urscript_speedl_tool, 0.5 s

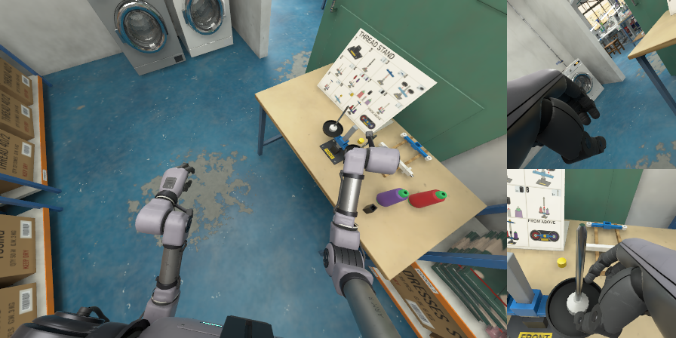R 439 606 331, -14 89 44, 98 7 19, 26, tips 15 18 124, 23 75 125, 5 43 74, -11 40 66, -27 37 59. L -247 619 233, 1 90 43, -10 43 -90, 25, tips 15 -27 124, 22 -67 125, 5 -67 125, -11 -40 66, -27 -38 59. Base. Head 9 67. Camera 739, 0 92 40, 100 0 0

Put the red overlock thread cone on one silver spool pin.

speedl(in_tool([0.001, 0.000, -0.054, 0.00, 0.00, 0.00]), a=5) # right
rq_move(186) # right
set_thumb([0.000, 0.000, 0.000]) # right
set_index([0.000, 0.000, 0.000]) # right
set_middle([0.000, 0.000, 0.000]) # right
set_ring([0.000, 0.000, 0.000]) # right
set_little([0.000, 0.000, 0.000]) # right
speedl(in_tool([0.000, 0.000, 0.000, 0.00, 0.00, 0.00]), a=5) # left
rq_move(190) # left
set_thumb([0.000, 0.000, 0.000]) # left
set_index([0.000, 0.000, 0.000]) # left
set_middle([0.000, 0.000, 0.000]) # left
set_ring([0.000, 0.000, 0.000]) # left
set_little([0.000, 0.000, 0.000]) # left
set_base([0.000, 0.000, 0.000])
set_head([0.00, 0.00])
